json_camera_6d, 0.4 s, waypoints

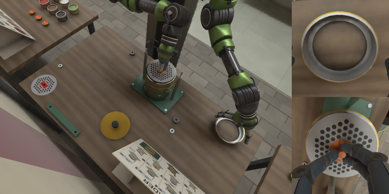R 70 -127 809, -7 45 89, 36 -82 45, 4, tips 0 -11 145, 12 9 147, -12 10 146. L 403 146 855, -5 46 89, 63 71 -33, 126, tips 0 85 139, 12 -84 141, -12 -84 141. Base. Camera 851, 6 -46 -89
{"right": {"position": [0.070, -0.127, 0.809], "rotation": [-0.932, -0.347, 0.104, 0.355, -0.821, 0.447], "gripper": 0.004, "thumb": [0.000, -0.011, 0.145], "index": [0.012, 0.009, 0.147], "middle": [-0.012, 0.010, 0.146]}, "left": {"position": [0.403, 0.146, 0.855], "rotation": [0.778, -0.538, 0.325, 0.626, 0.708, -0.327], "gripper": 0.126, "thumb": [0.000, 0.085, 0.139], "index": [0.012, -0.084, 0.141], "middle": [-0.012, -0.084, 0.141]}, "base": [0.000, 0.000, 0.000]}

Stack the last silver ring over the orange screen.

{"right": {"position": [0.068, -0.116, 0.830], "rotation": [-0.932, -0.347, 0.102, 0.355, -0.821, 0.447], "gripper": 0.000, "thumb": [0.000, -0.008, 0.144], "index": [0.012, 0.008, 0.146], "middle": [-0.012, 0.008, 0.146]}, "left": {"position": [0.402, 0.156, 0.873], "rotation": [0.778, -0.538, 0.326, 0.626, 0.707, -0.327], "gripper": 0.126, "thumb": [0.000, 0.082, 0.141], "index": [0.012, -0.080, 0.144], "middle": [-0.012, -0.079, 0.144]}, "base": [0.000, 0.000, 0.000]}
